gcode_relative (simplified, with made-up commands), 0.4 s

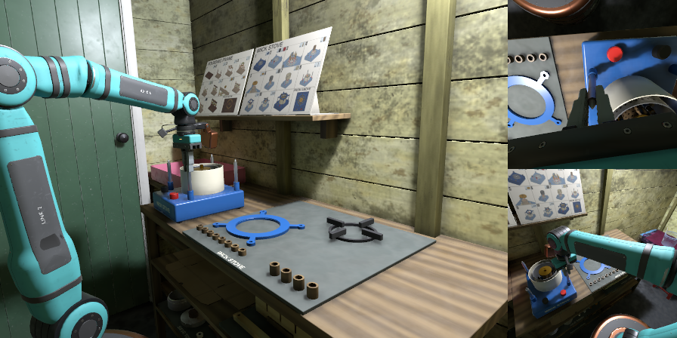R 492 191 189, -1 0 -100, -17 99 0, 13. Camera 25 -885 391, 56 81 -18, 82 -58 -4

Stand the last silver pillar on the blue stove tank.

G91 G1 X-0.2 Y-0.2 Z-12.3 A0.0 B0.0 C0.0 S9.0
